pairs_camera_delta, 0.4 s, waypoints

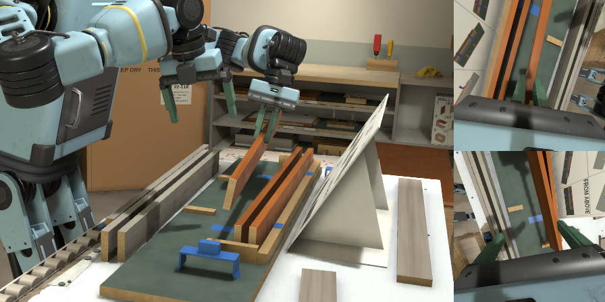R -47 -74 1275, 20 89 40, 95 -8 -29, 110. L 80 -33 1480, -27 96 -4, -95 -27 14, 15. Base. Camera 494, 5 -97 -25

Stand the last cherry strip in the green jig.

R: position x=+0 y=+0 z=+0 rotation rx=-0.2 ry=+0.0 rz=-0.1 | L: position x=+8 y=+22 z=+3 rotation rx=-1.0 ry=+6.5 rz=-9.0 grip=-15 | base forward=+0 left=+0 turn_left=+0.0
